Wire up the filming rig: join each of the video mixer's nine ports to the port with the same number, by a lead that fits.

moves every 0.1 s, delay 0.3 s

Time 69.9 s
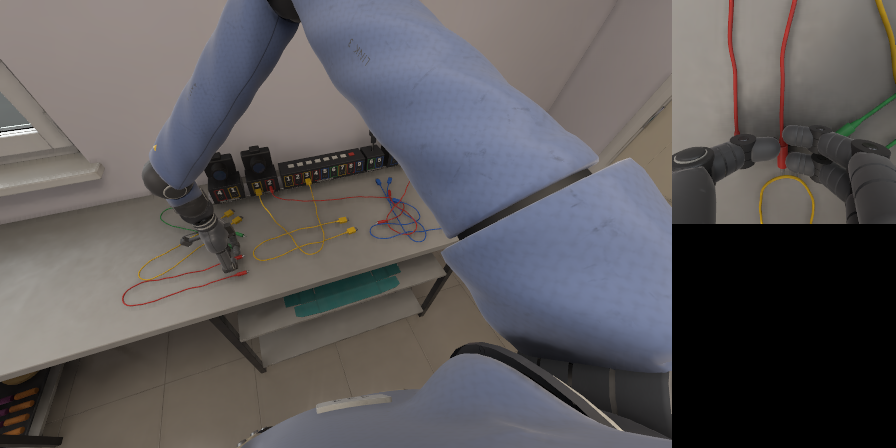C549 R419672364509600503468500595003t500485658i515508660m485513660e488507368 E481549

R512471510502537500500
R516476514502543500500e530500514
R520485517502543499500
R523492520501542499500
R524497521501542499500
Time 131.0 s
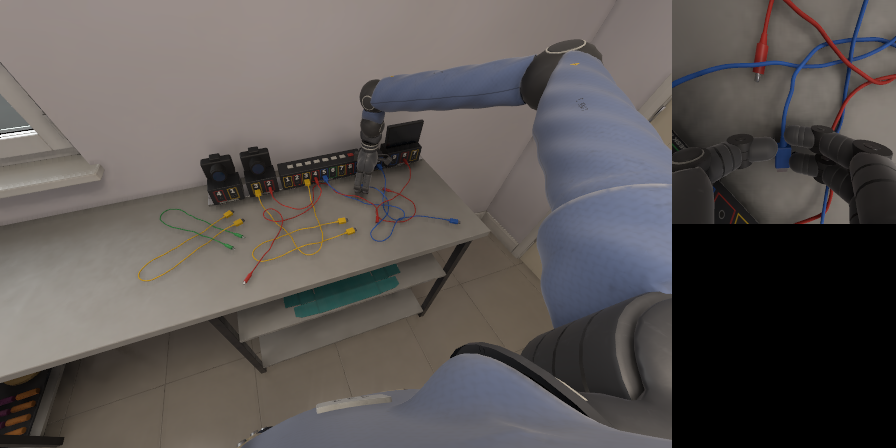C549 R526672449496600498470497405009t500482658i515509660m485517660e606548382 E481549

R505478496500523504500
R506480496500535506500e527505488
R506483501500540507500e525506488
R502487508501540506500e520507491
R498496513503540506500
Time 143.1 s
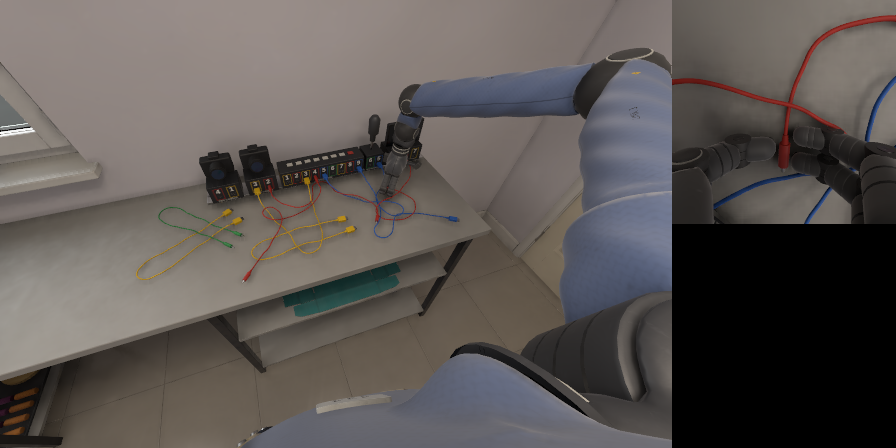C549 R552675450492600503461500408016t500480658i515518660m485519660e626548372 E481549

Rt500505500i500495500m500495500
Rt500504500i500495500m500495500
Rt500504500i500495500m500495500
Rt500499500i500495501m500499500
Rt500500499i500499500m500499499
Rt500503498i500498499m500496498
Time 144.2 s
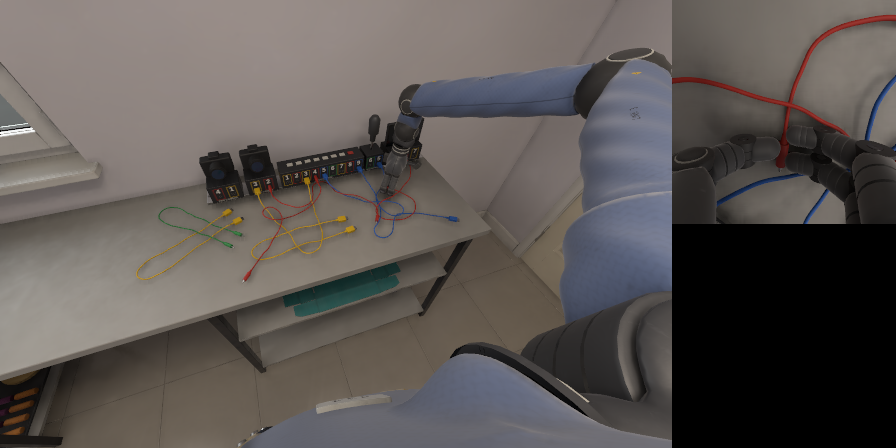C549 R552675450492600503461500408004t500485659i515511660m485512660e627548372 E481549

R503483497
R500482499
R499487500
R499494499
hold
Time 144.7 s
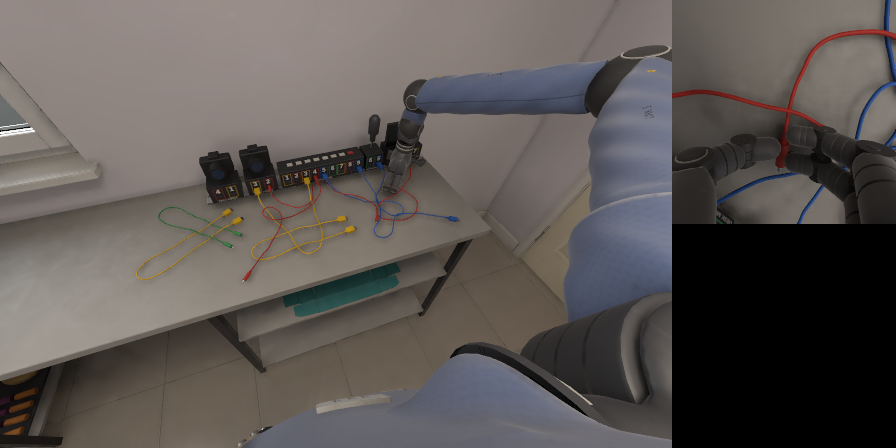C549 R554669449492600504461500408004t500485659i515511660m485512660e630546369 E481549

hold
R495489498501504500500e499496501
R489479497502508499500e497493502
R482473496503513498500e493490504
R477475495504517497500
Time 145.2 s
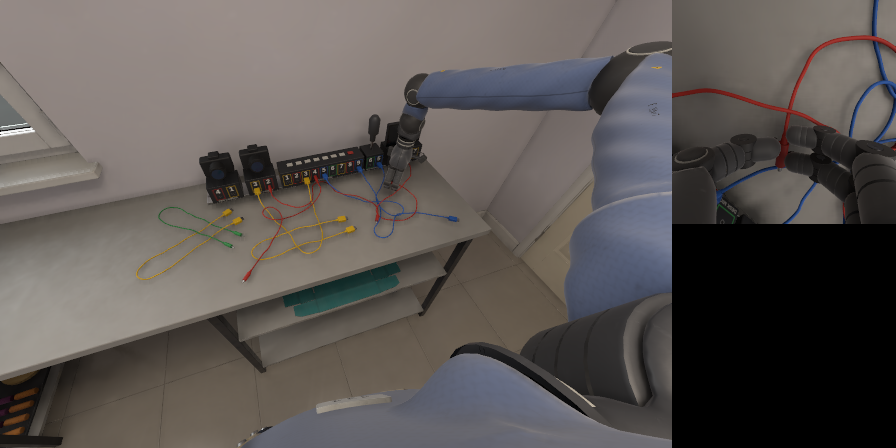C549 R554667449492600504459500409004t500485659i515511660m485512660e630545369 E481549

R471480496504518497500
R465488496504518496500
R463497494503519496500
R461499494503519496500e463500520
R462500496503518496500e455488521
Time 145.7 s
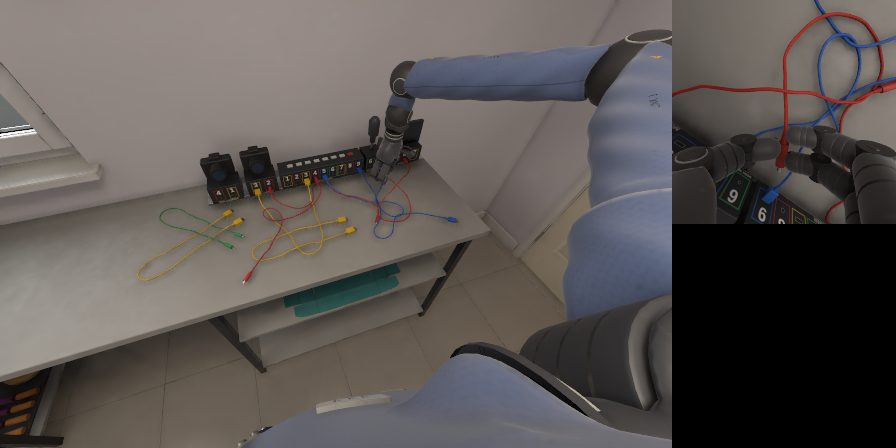C549 R541657447499599512434508425004t500485659i515511660m485512660e623542373 E481549

R463501499503518495500e450486521
R468504508503519495500e448494520
R474509518502518496500e444495519
R482511525501511497500e454499514
R488511526501504499500e467507510
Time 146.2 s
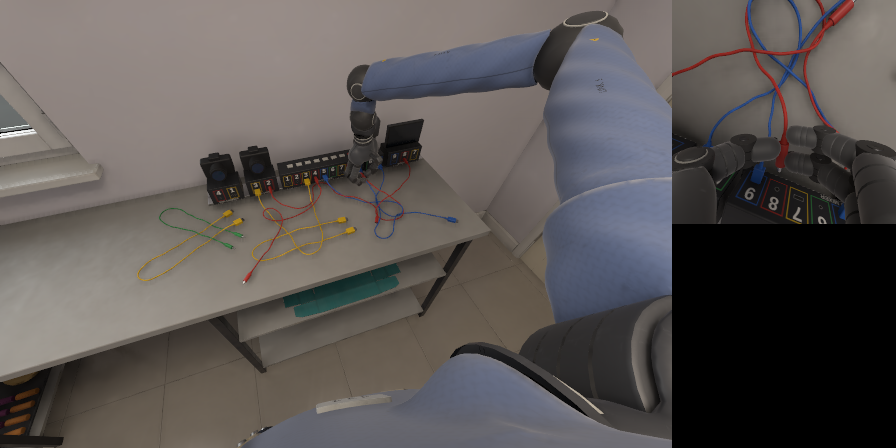C549 R522659448512598515414517453004t500485659i515511660m485512660e600537384 E481549

R494509519
R497506511
R499503503
hold
hold
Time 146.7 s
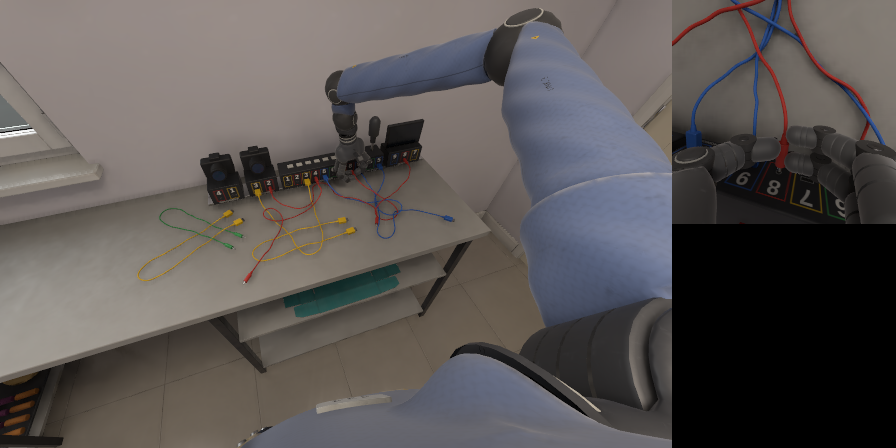C549 R517665459515598514410519462004t500485659i515511660m485512660e585539388 E481549

R499499501500500499500
R499501504
R498502505
R499502504
R499502502
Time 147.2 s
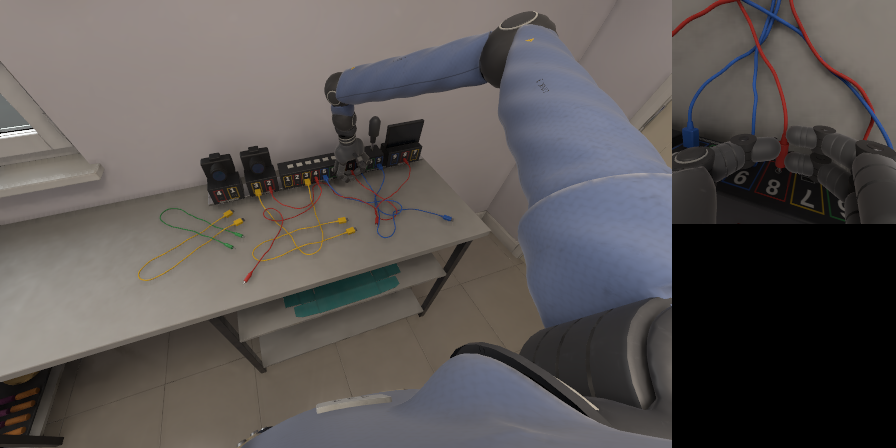C549 R516666460516598514410520462004t500485659i515511660m485512660e583539389 E481549

R499501500
R498499501
R498497502t500504498
Ri500498499m500496498
Rt500505498
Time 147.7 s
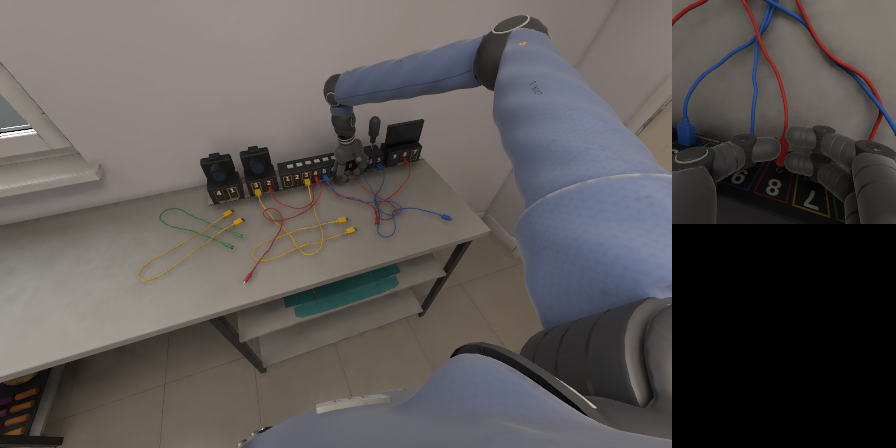C549 R516668462516598514410520462004t500485659i515511660m485512660e581541389 E481549

Rt500505497i500497498
hold
Rt500506496i500496498m500495497
hold
hold
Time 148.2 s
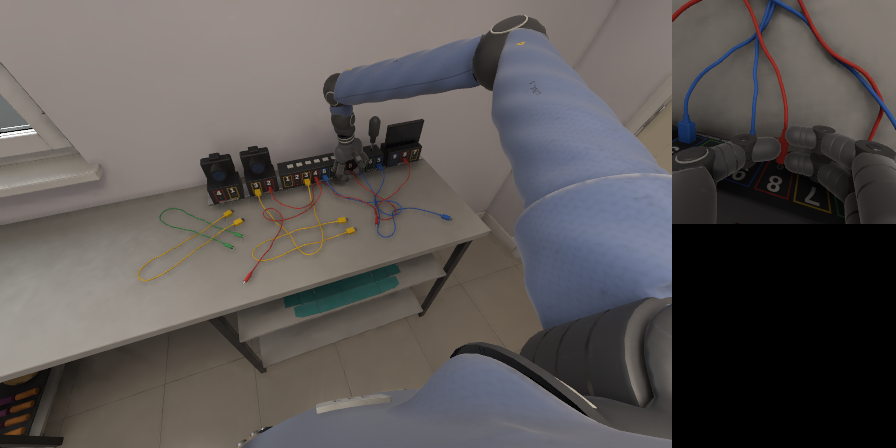C549 R516667462516598514410520462004t500485659i515511660m485512660e581541389 E481549

Rt500508496i500495498m500493497
R499498498
R500498495
R501497493
R502495492
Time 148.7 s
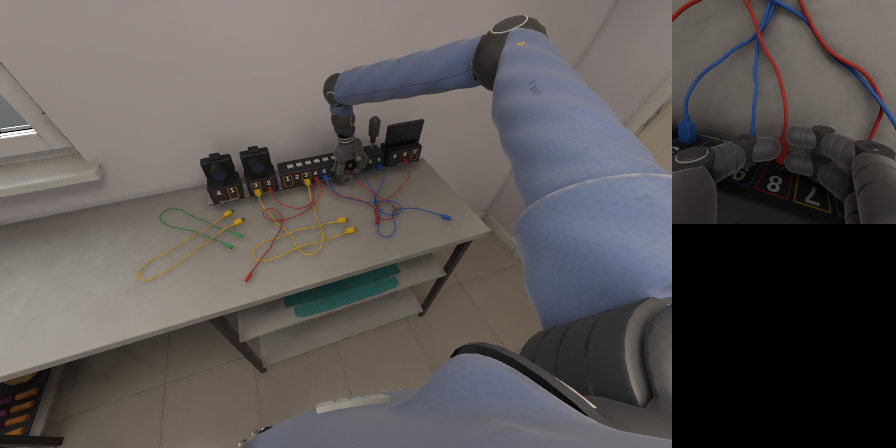C549 R516667462516598514410520462003t500485659i515510660m485511661e581541389 E481549

R501494493
R500495496499501500500
hold
hold
hold
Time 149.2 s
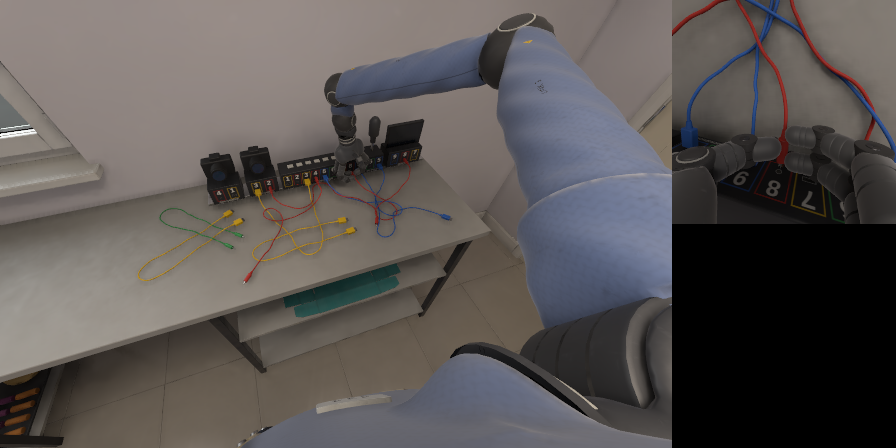C549 R516666460516598514410520462003t500485659i515510660m485512661e583540389 E481549

R501496493
R502493488500502501500
R503491483500506503500
R502491478499509505500
R499494472499512506500e522502494
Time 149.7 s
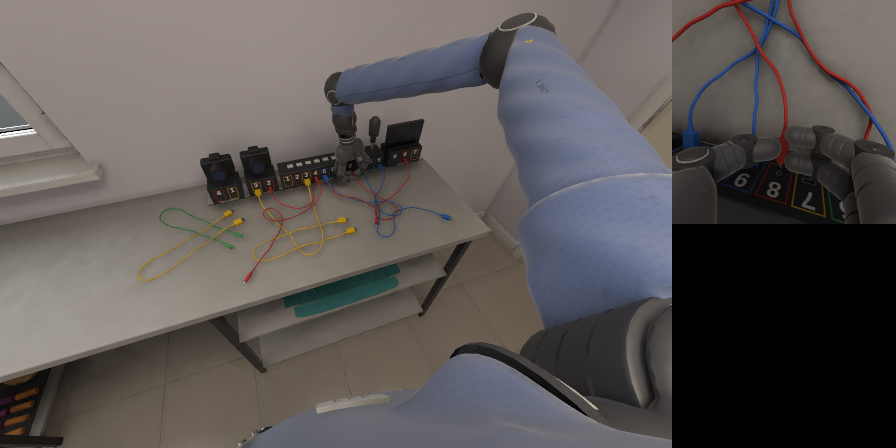C549 R517665457516598513409519464003t500485659i515510660m485512661e585539388 E481549

R496497467499515507500
R496500465499516508500
R499505470499515508500
R500514490500512507500
R500522510500509505500
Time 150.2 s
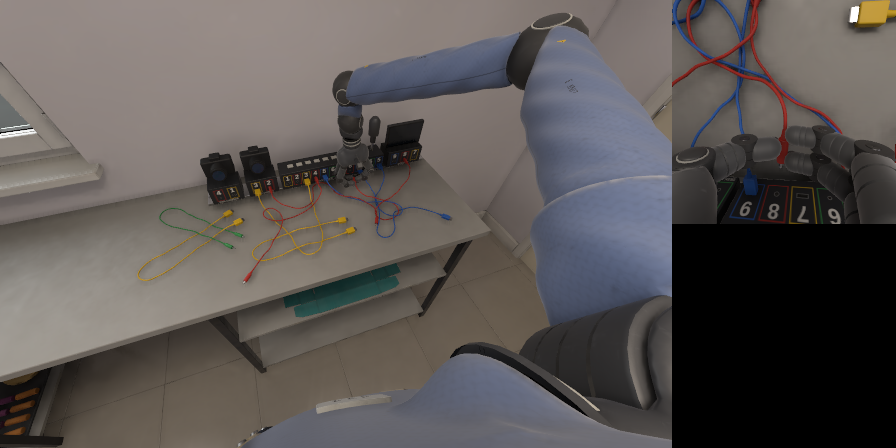C549 R516663443507599509401508486003t500485659i515510660m485512661e599540385 E481549

R499523520
R499519520e488513505
R499513516e491507504
R500507511e492506503
R500504508e495506503
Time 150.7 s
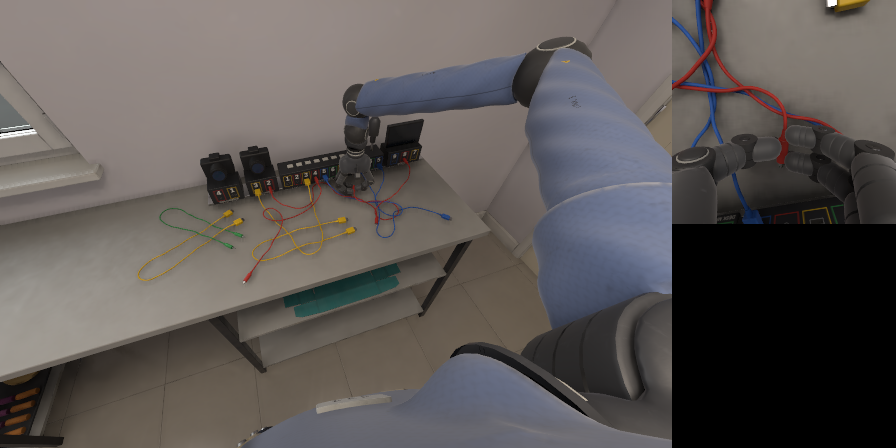C549 R516674447501600508400501499003t500485659i515510660m485512661e600548384 E481549

R500503506e496505502
hold
R500503500
hold
hold
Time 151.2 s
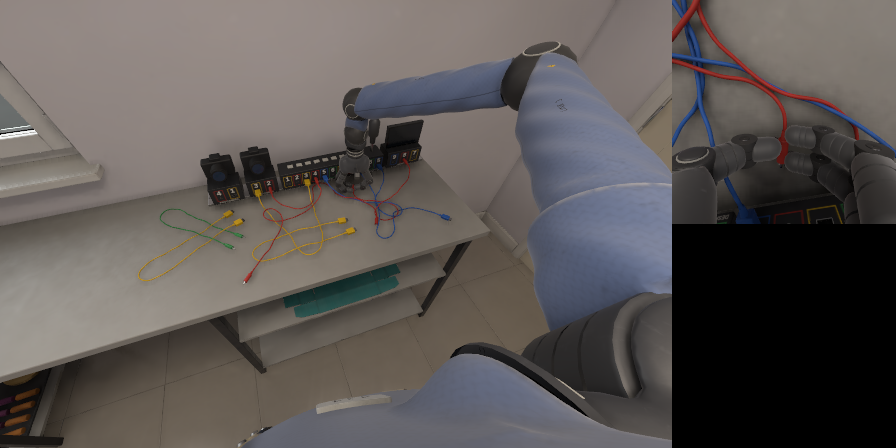C549 R516675452500600509400500499003t500485659i515510659m485512661e597549386 E481549

hold
Rt500508496i500495498
Rt500506497i500497498m500495497
Rt500501499i500502500m500500499
Rt500498500i500505501m500503500
Ri500505501m500503500
Rt500498501i500505501m500503500
Ri500503501m500502500
Rt500499501i500504502
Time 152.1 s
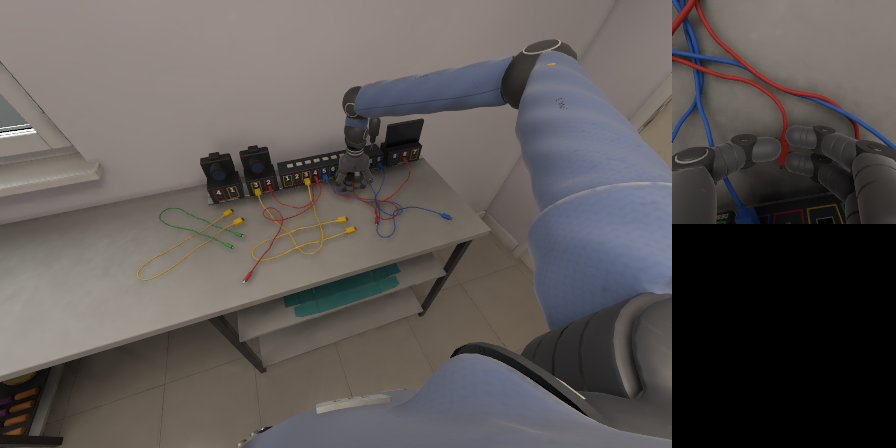C549 R516676452501600509400501499006t500485658i515513659m485513660e597549386 E481549

hold
hold
Ri500503503m500499500
Ri500503503
R500499498t500499500i500504503
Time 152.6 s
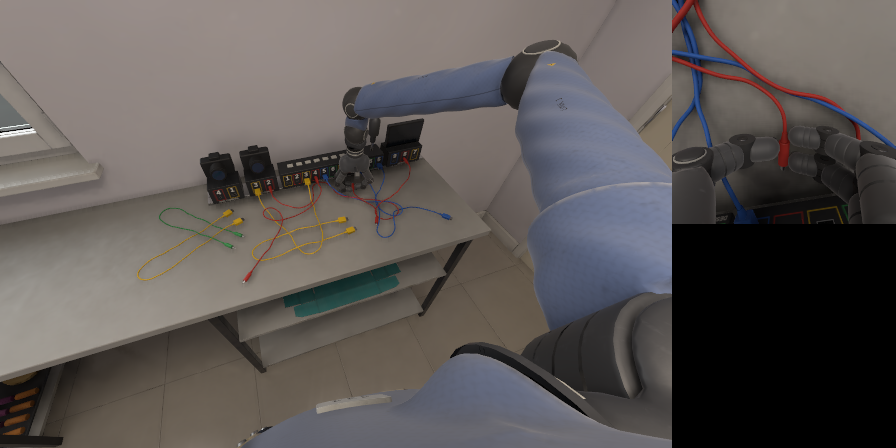C549 R516676452500600509400501499009t500484659i515514659m485516660e597549386 E481549

R500499497t500499500
R500499496i500504503
R500499495
R500500495
R500500495
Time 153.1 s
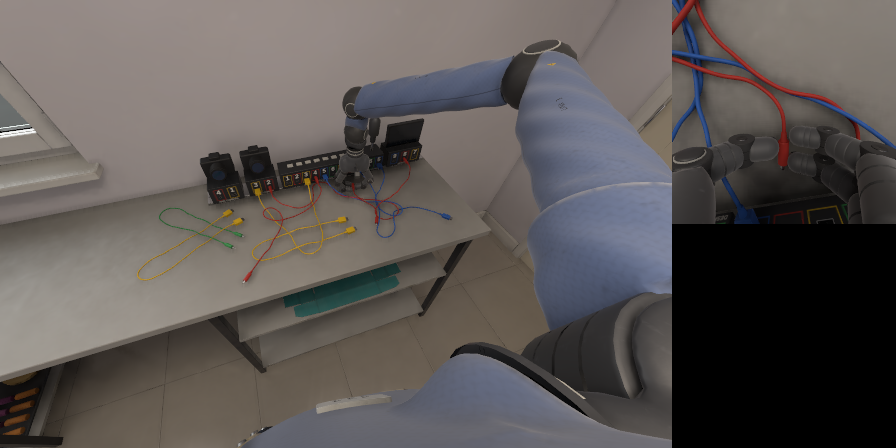C549 R516676452500600509400501499010t500483659i515515660m485515660e597549385 E481549

R500501496t500501500
hold
hold
hold
Ri500496501m500495500
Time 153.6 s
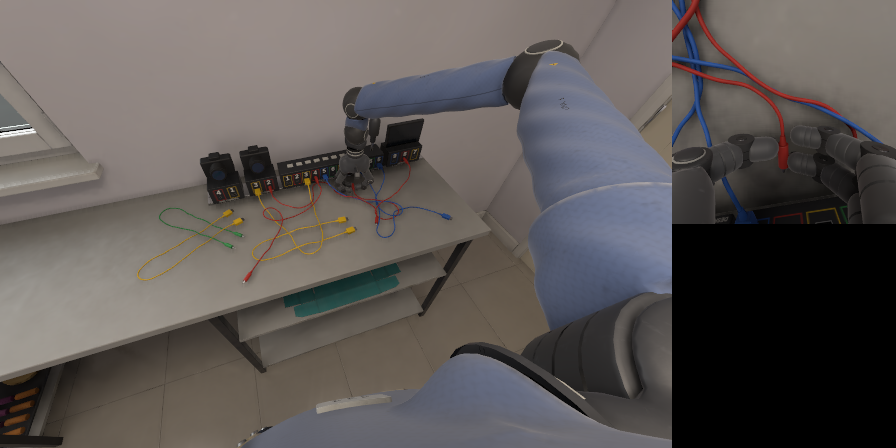C549 R516676451500600509400500499010t500483659i515515660m485515660e598549385 E481549

R500500498i500495500
Ri500495500m500499500
Ri500495500m500502500
Ri500495500
Ri500495500
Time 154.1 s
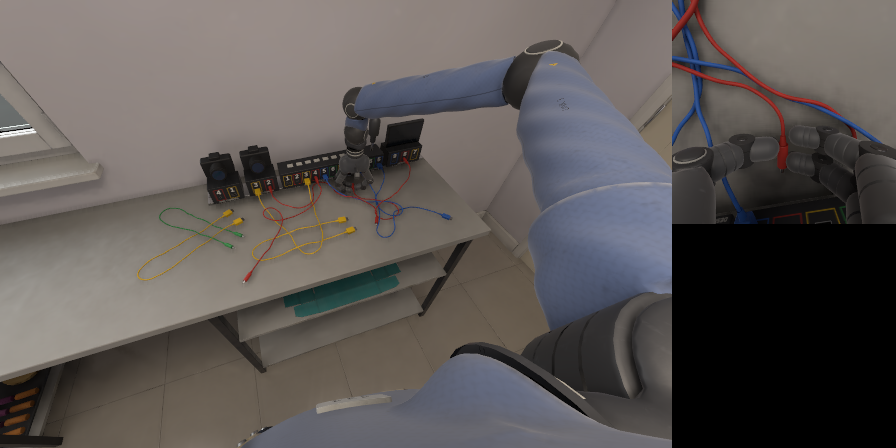C549 R516676451500600509400500499006t500483659i515512660m485512661e598549385 E481549

Ri500495500
Rt500502499i500499499m500498499
Rt500504498i500499499m500496498
Rt500505498
hold
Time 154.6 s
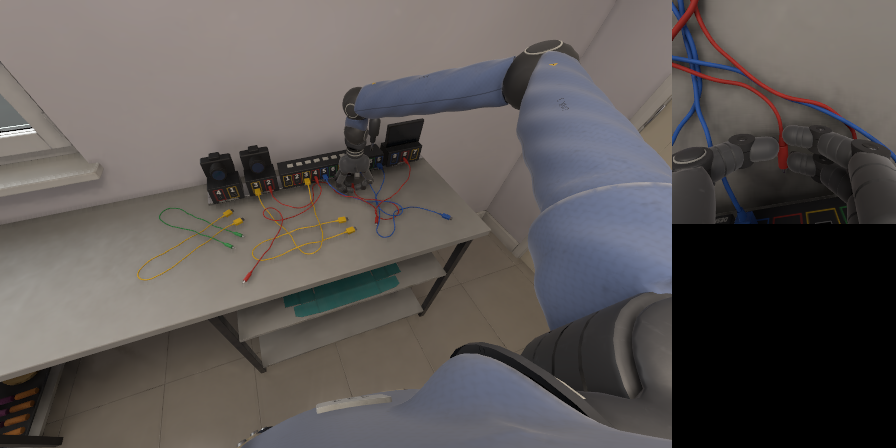C549 R516676451500600509400500499005t500483659i515507660m485515661e598549385 E481549

R500498497i500498499
R500496498
R500493498
R500490499
R499490498
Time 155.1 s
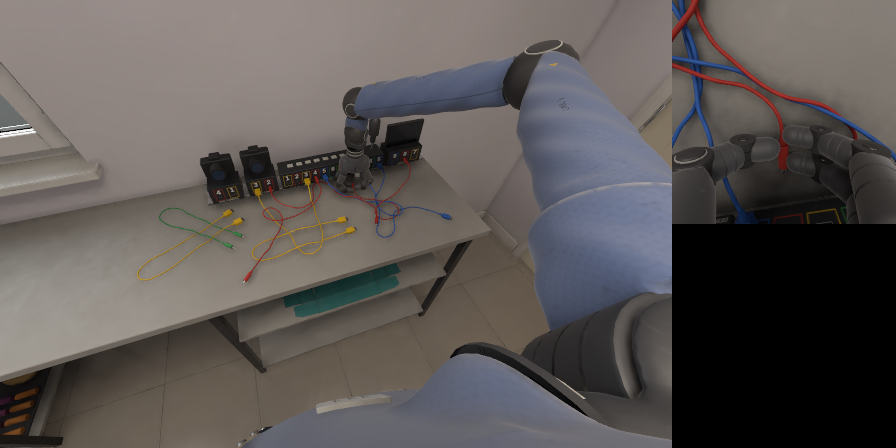C549 R516675450501600509400501499004t500485659i515508660m485513660e598548385 E481549

R499493499
R499496499
hold
hold
R499495499
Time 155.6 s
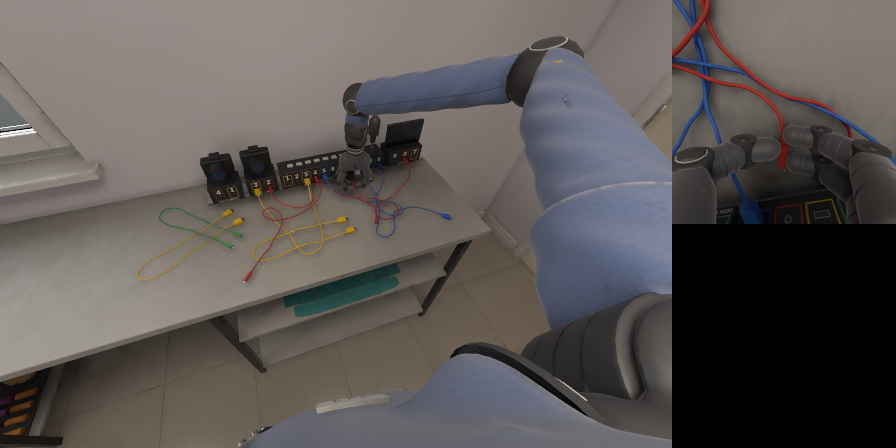C549 R516672450501600509400501499003t500485658i515508660m485513660e599547385 E481549

R500492498
R501485497500499499500
R503479496501497498500
R504475495501493495500e497482500
R505476495502489492500
R501482503502487490500
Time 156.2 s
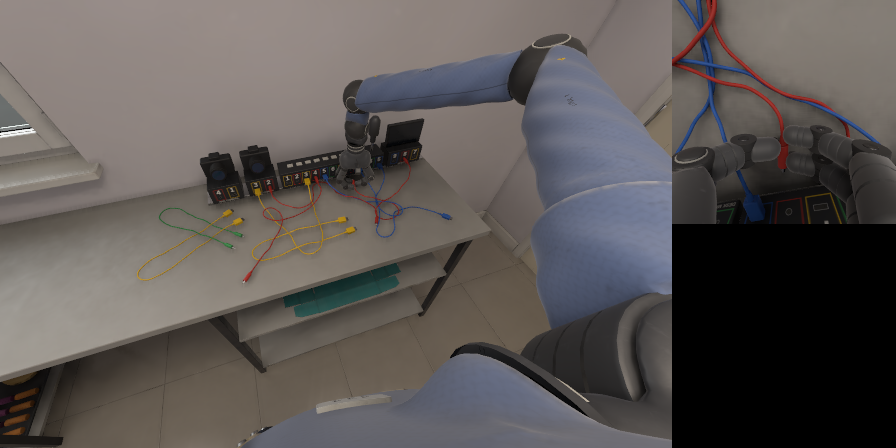C549 R517668450501600509400501498003t500485658i515508660m485513660e600544384 E481549

R497492511502487490500
R494502519502491493500
R493509521
R495510515501499499500
R498506508
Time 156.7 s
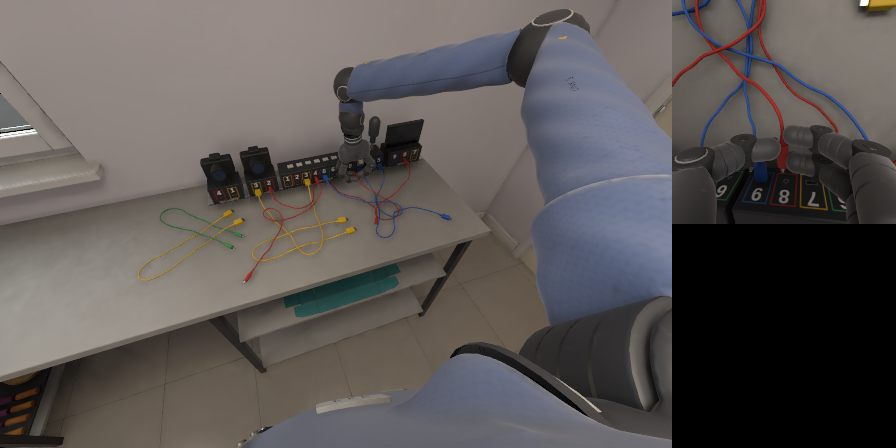C549 R518661453513598514404516478003t500485658i515508660m485513660e591538387 E481549

R499501503
R499499500
hold
hold
hold
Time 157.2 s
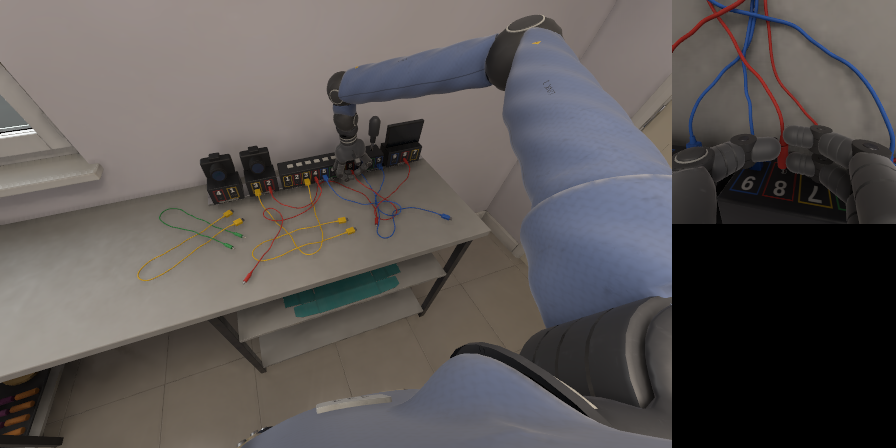C549 R516665459514598515404517476003t500485658i515508660m485513660e586540388 E481549

hold
hold
hold
hold
R499499500500499500500
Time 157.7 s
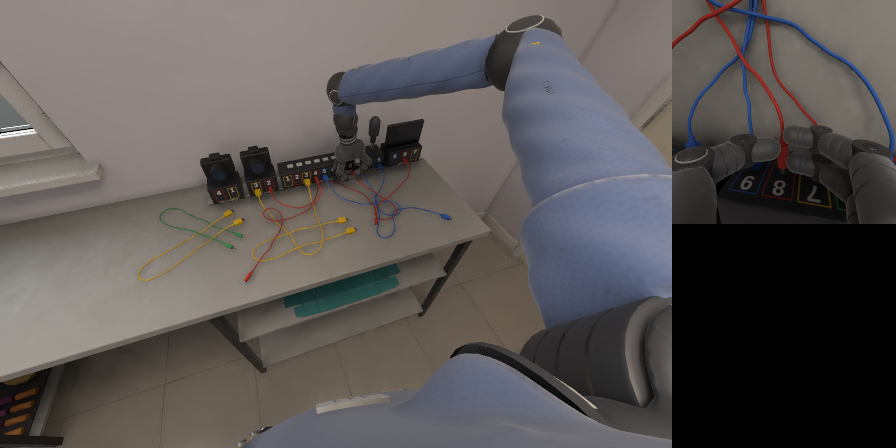C549 R516665459514598515404517476003t500485658i515508660m485513660e587540388 E481549

R499500501
R499501502500499499500
R499501502
R499502502
R500503503
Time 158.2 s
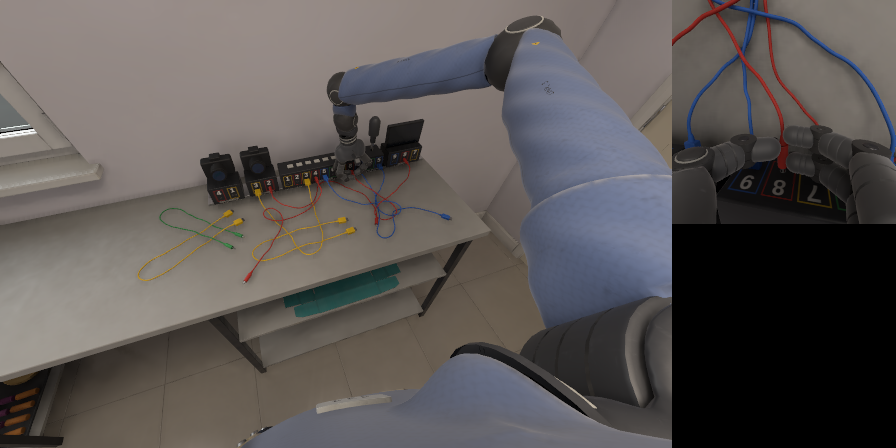C549 R516666460514598515405518475003t500485658i515508660m485513660e586541388 E481549

R500502502
R499500501
R498498501t500504498i500497499m500497499
R498497502m500496499
Rt500504498i500497498
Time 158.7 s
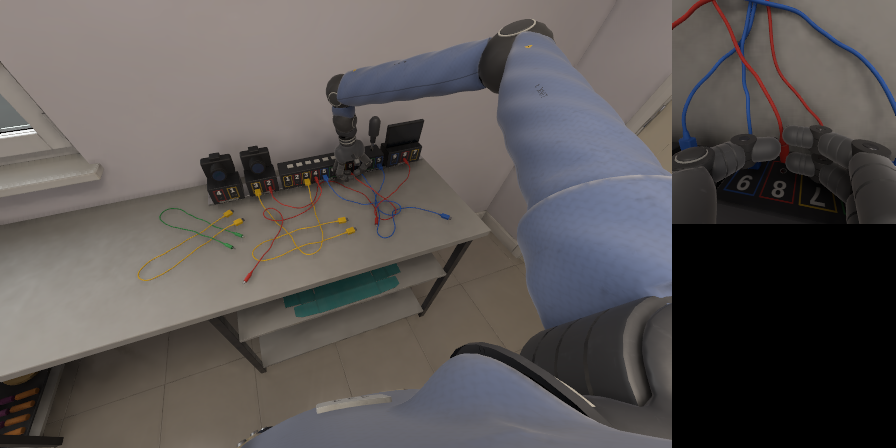C549 R516668461515598515405518475003t500485659i515508660m485513660e584542389 E481549

Rt500504498i500496498m500497499
Rt500503499i500497499m500498500
Rt500502500i500498500m500500501
Rt500502499i500497499m500499500
Rt500503499i500496499
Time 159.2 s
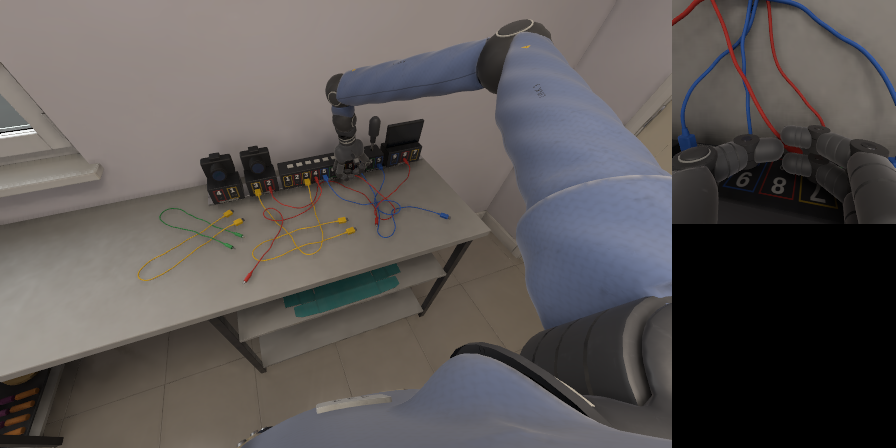C549 R516668462515598515405518475000t500488657i515506659m485509658e584542389 E481549

hold
Ri500497499
hold
hold
hold
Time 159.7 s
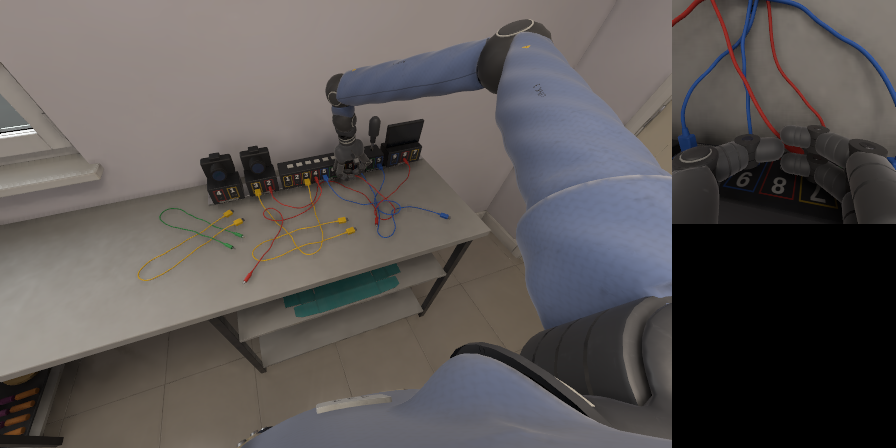C549 R516668462515598515405518475000t500489658i515505660m485508658e584542389 E481549

hold
hold
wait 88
R502495491
R504493482
R505492477499505502500e515497496
